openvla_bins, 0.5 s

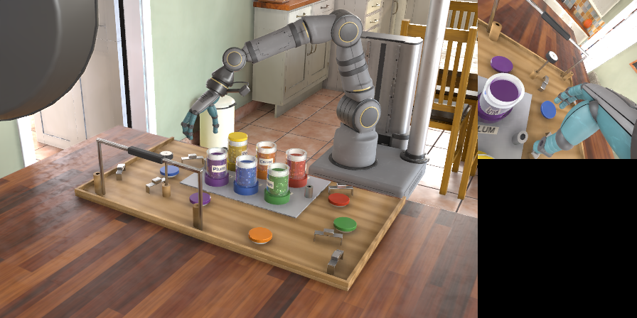R -100 -73 1523, -1 90 43, -87 21 -45, 66, tips 13 0 104, 20 78 105, 5 79 105. Base. Camera 705, 2 -91 -42

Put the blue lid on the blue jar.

73 177 137 128 128 128 209 128 128 128 128 128 128 128 128 128 128 128 128
